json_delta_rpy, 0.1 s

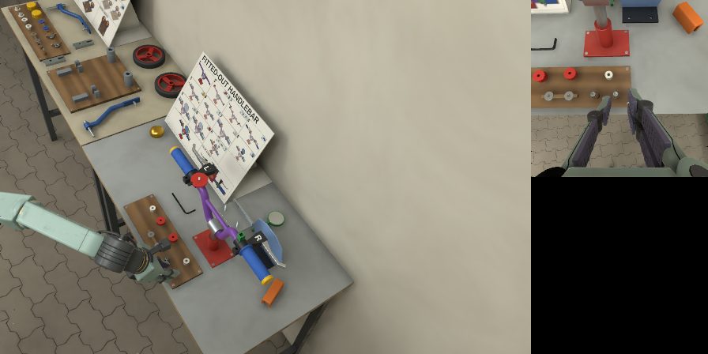R 701 45 76, 51 1 -86, -1 -100 -2, 26. Base. Camera 454 -502 1263, 44 45 -78, 82 -56 14

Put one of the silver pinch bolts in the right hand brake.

{"arm": {"position": {"x": -0.3, "y": 1.0, "z": -1.1}, "rotation": {"roll": -0.6, "pitch": 0.0, "yaw": -0.2}}}
